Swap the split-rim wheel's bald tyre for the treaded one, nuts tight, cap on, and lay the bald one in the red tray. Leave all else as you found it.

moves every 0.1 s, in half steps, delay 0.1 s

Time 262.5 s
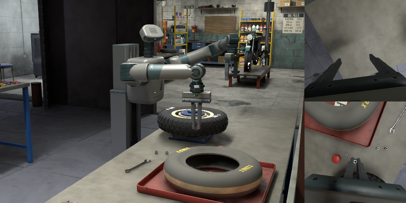C511 R551611668501600499403501524012e472551700 L633584870500600499438499421114e616538952

R494432606501450502500
R492458621501450502500
R490478631501450502500
R490490635501450502500e483496502
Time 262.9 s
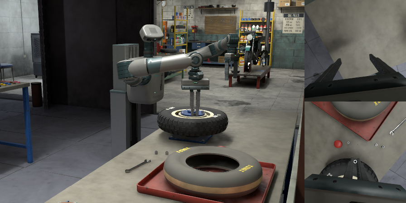C511 R551601682500600499400500500012e468548701 L633584871499600499438499421114e616538952

R489496638503450501500e487494502
R490500640503450501500
R490500640503450501500
R492500639503450501500
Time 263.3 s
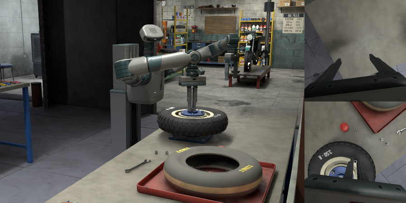C511 R549600705500600498405500469012e465548701 L633584871499600499438499421114e616538952

R492500639503450501500
R492502639503450501500e529480503
R489502638503450501500e534474505
R490502635503450501500e539470507
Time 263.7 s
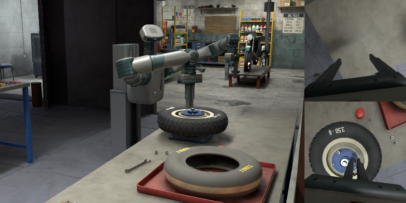C511 R548600726500600498417499444012e468546701 L633584871500600499438499421114e616538952

R491506619503450501500
R493512600503452501500
R495524570503458501500
R498532544502466499500
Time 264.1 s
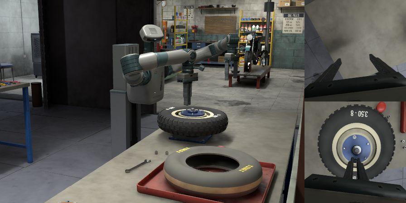C511 R547602744500600499435499424012e473542702 L633584871499600499438499421114e616538952

R497526521502478499500
hold
R497504504500496500500
R499500503
